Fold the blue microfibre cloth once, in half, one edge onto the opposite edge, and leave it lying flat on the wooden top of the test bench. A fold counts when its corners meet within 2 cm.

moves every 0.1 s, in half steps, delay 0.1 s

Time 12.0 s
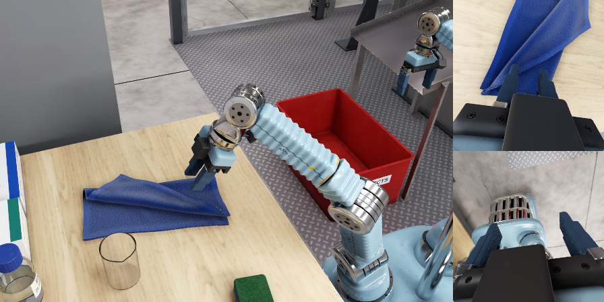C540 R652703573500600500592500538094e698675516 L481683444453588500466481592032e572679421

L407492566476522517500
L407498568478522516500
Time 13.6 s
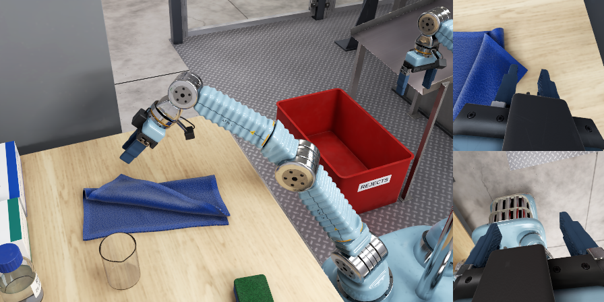C540 R652703573500600500592500538094e698675516 L439690470434574490495509599035e545686460

L478548486
L487544494
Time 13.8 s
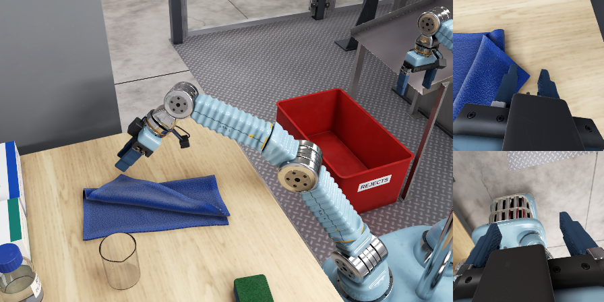C540 R652703573500600500592500538094e698675516 L436697468433573489493509599035e547685458

L495534498
L501522497
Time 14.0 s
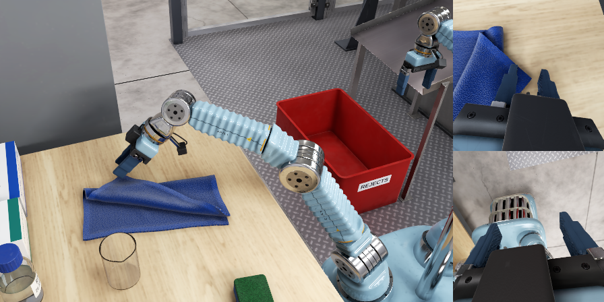C540 R652703573500600500592500538094e698675516 L435700468433573489493509599035e547684457

L504510499
hold
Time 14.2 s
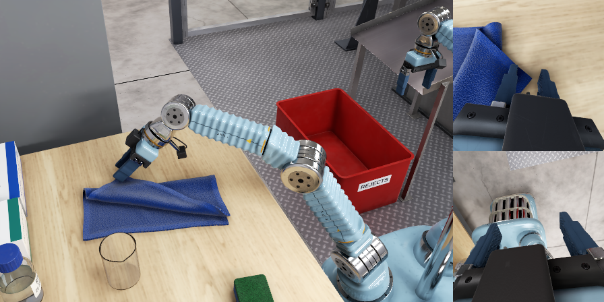C540 R652703573500600500592500538094e698675516 L435702468433573489493509599035e548684456

hold
L502496499500500500465
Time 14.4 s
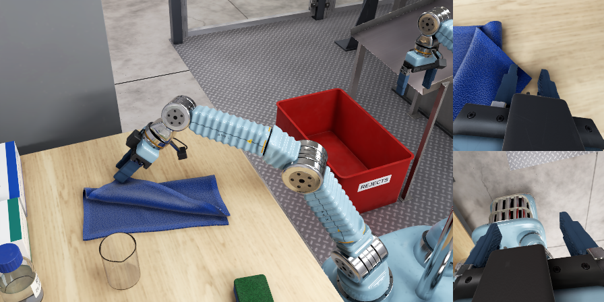C540 R652703573500600500592500538094e698675516 L435702468432573489493509599035e549683456

hold
hold
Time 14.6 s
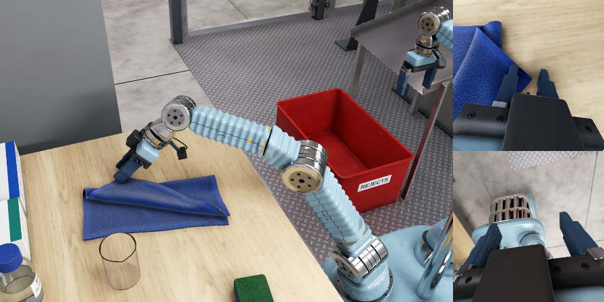C540 R652703573500600500592500538094e698675516 L435702468433573489493509599025e549683456

hold
hold
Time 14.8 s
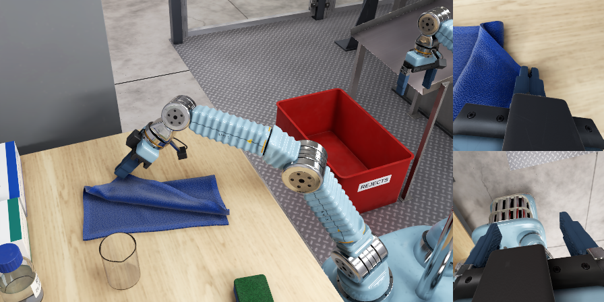C540 R652703573500600500592500538094e698675516 L435702468433573489493509599003e549683456

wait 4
L499476496499500504500
L497454492497500510500
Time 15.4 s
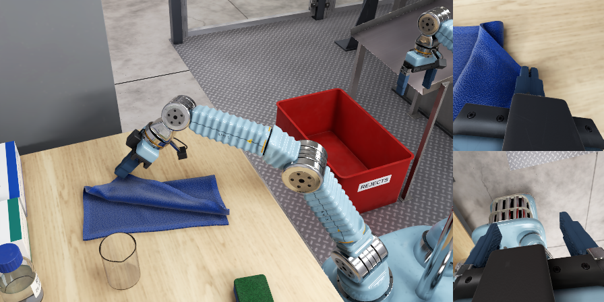C540 R652703573500600500592500538094e698675516 L435702468432573489493509599003e549683456

L496426482493502515500
L499410473491502518500
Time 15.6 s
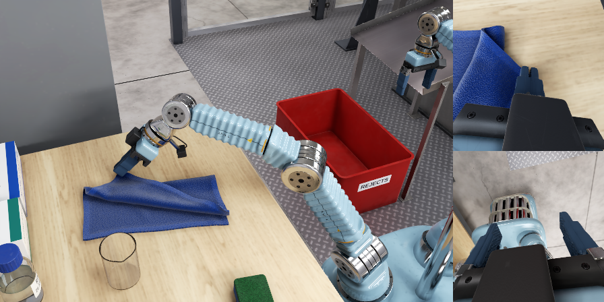C540 R652703573500600500592500538094e698675516 L434698467430570488493510599003e548683456

L500396458488504521500
L500394445484504522500
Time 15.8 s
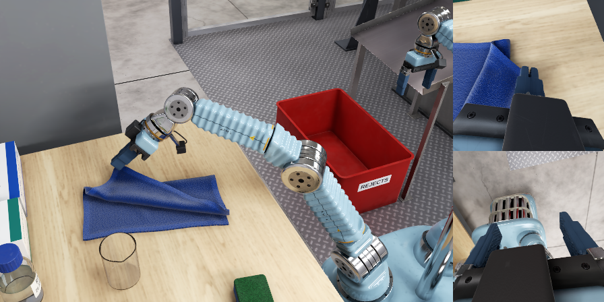C540 R652703573500600500592500538094e698675516 L434691466427567487494512599003e548683456

L499402429482504521500
L496418417479502520500
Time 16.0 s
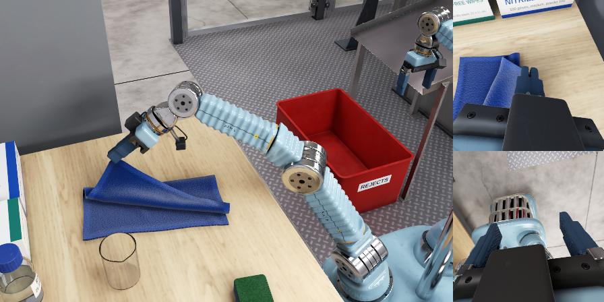C540 R652703573500600500592500538094e698675516 L434679459421560485494517598003e548683455

L493446401478502516500
L492474391476504510500
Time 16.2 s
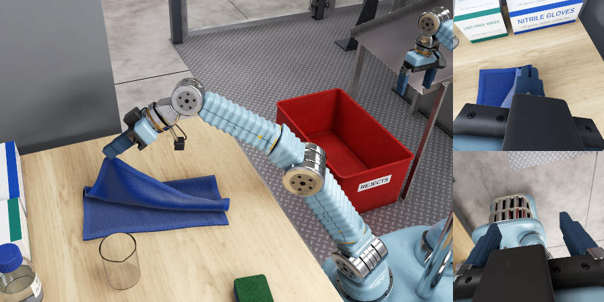C540 R652703573500600500592500538094e698675516 L433672451418554482494524597002e549683452

L492514393478504503500
L492542399480504496500
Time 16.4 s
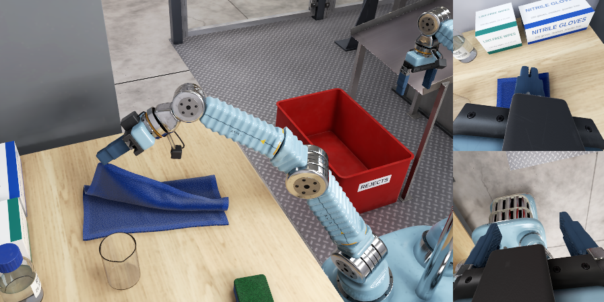C540 R652703573500600500592500538094e698675516 L432671441416550479494531595002e551682448

L488564417483504493500
L480576431486504490500
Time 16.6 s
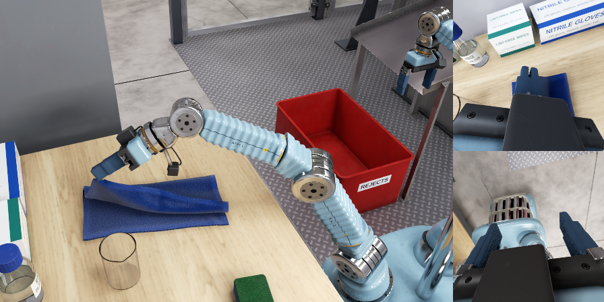C540 R652703573500600500592500538094e698675516 L431675434416549477496535593002e552681446

L477576453488502489500
L478570467490502491500
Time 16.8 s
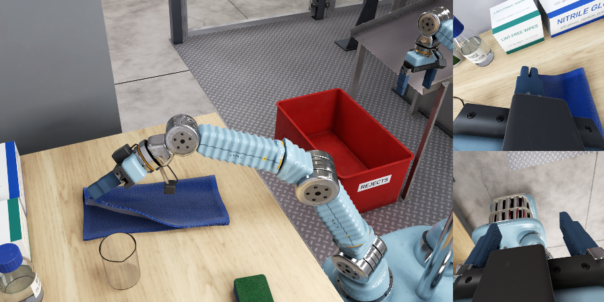C540 R652703573500600500592500538094e698675516 L430682427417551476498540592002e553681444

L483554482493502492500
L488540489495502493500
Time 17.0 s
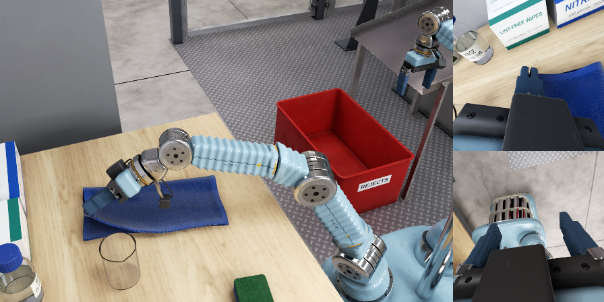C540 R652703573500600500592500538094e698675516 L427689423419553475500543590002e551682445

L493520498
L497506499
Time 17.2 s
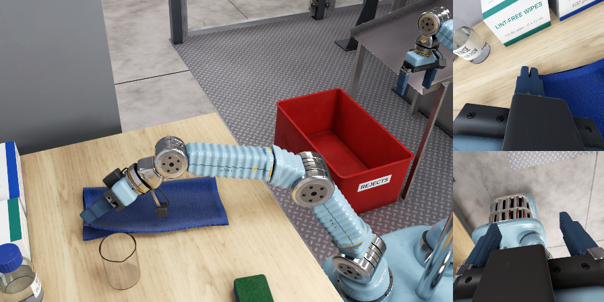C540 R652703573500600500592500538094e698675516 L425694422420554474502545589002e549683445

hold
hold
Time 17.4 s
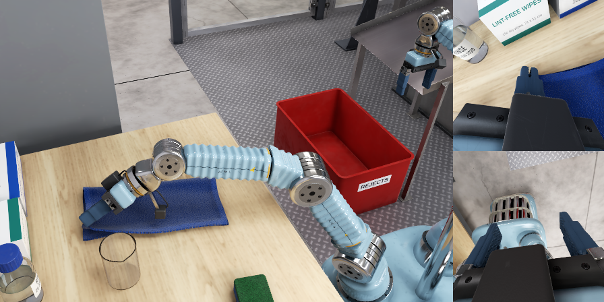C540 R652703573500600500592500538094e698675516 L425695422420555474502545589002e549683445

hold
L504496499500500500514
hold
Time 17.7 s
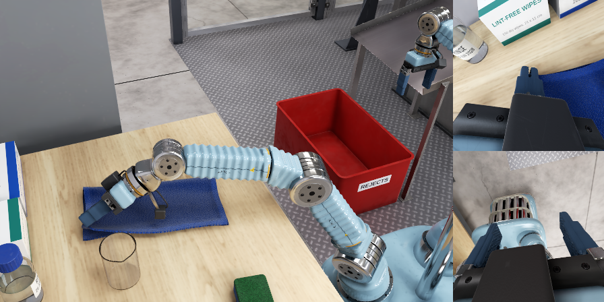C540 R652703573500600500592500538094e698675516 L425695422420555474502545589002e549683445

hold
L502496499
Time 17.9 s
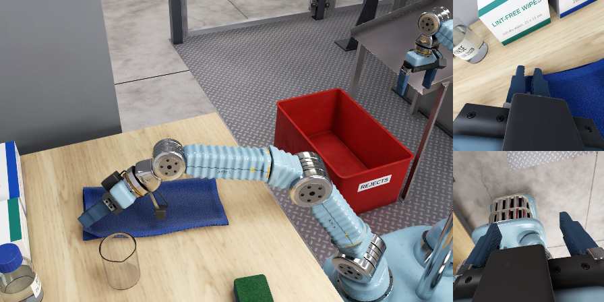C540 R652703573500600500592500538094e698675516 L425695422420555474502545589016e549683445

L504482501
L506460500503498501500
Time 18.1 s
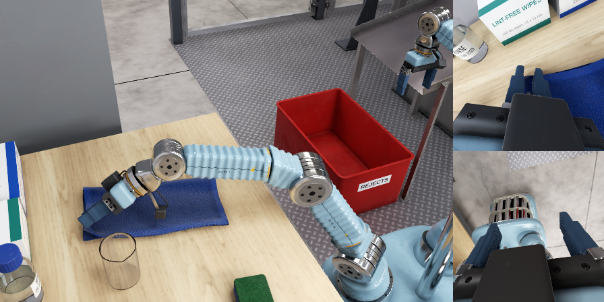C540 R652703573500600500592500538094e698675516 L425695422420555474502545589016e549683445

L516436499511492502506
L530424496522484503500
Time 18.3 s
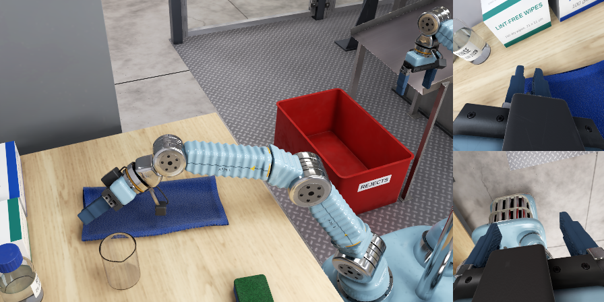C540 R652703573500600500592500538094e698675516 L426691422420555474501544590016e548684446

L548424492530478502518
L563436493532476500500
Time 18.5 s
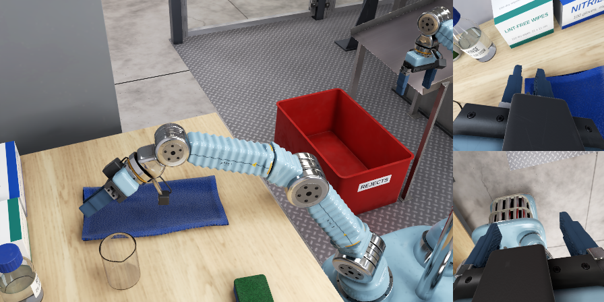C540 R652703573500600500592500538094e698675516 L430682422422557474494534594036e547684446

L575450491532476495514
L588462491533476491500
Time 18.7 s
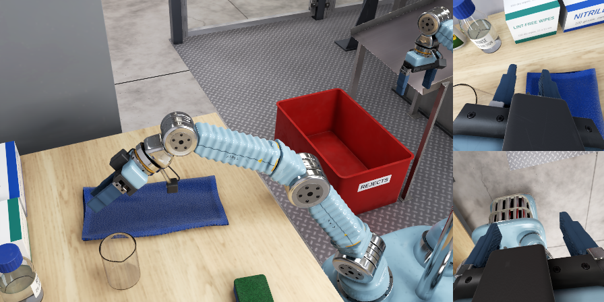C540 R652703573500600500592500538094e698675516 L435679421424559474488527596044e547684445

L596472490532478489500
L600480491531478485500
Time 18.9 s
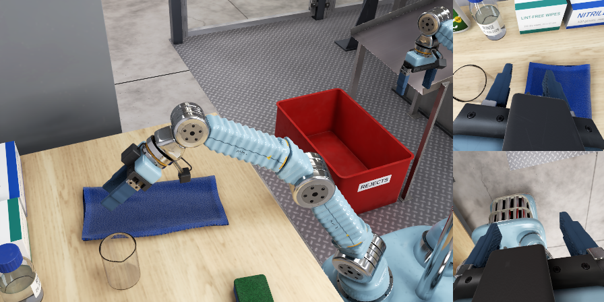C540 R652703573500600500592500538094e698675516 L445675420429566475480515597050e552681443

L596484490530480483500
L586488491526482485500
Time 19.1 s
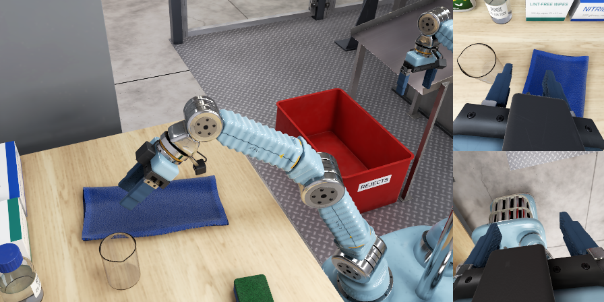C540 R652703573500600500592500538094e698675516 L454673419434571477474506596050e556680441

L566492494519488487500
hold
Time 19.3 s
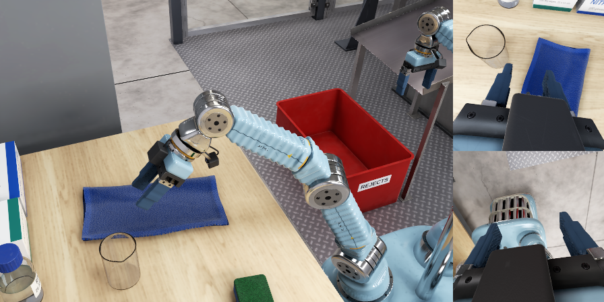C540 R652703573500600500592500538094e698675516 L461672419438576480469500595050e558679439

hold
L502500499
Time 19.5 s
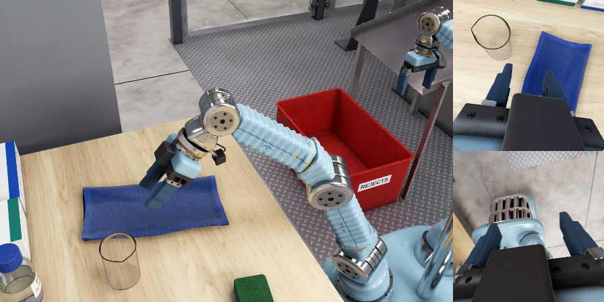C540 R652703573500600500592500538094e698675516 L462673419439577480469500595050e558679439

hold
hold
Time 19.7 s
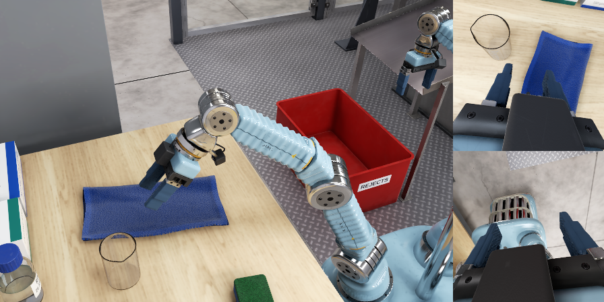C540 R652703573500600500592500538094e698675516 L462673419439577480469500595050e558679439

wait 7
L504496499
hold
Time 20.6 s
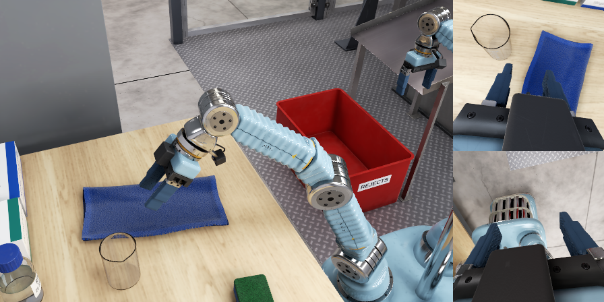C540 R652703573500600500592500538094e698675516 L462673419439577480469500595050e558679439

hold
hold
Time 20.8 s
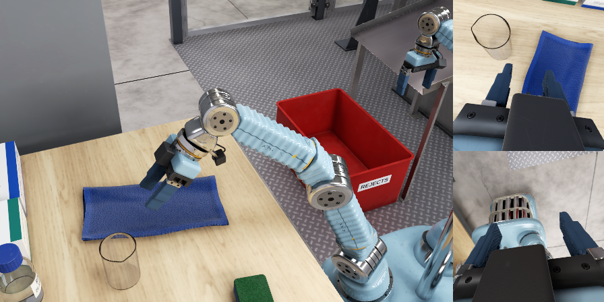C540 R652703573500600500592500538094e698675516 L462673419439577480469500595050e559679438

hold
hold
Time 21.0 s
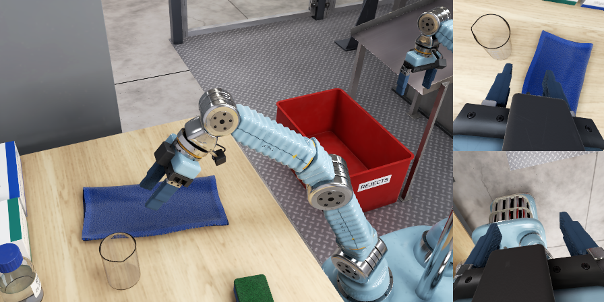C540 R652703573500600500592500538094e698675516 L462673419439577480469500595050e559679438

done
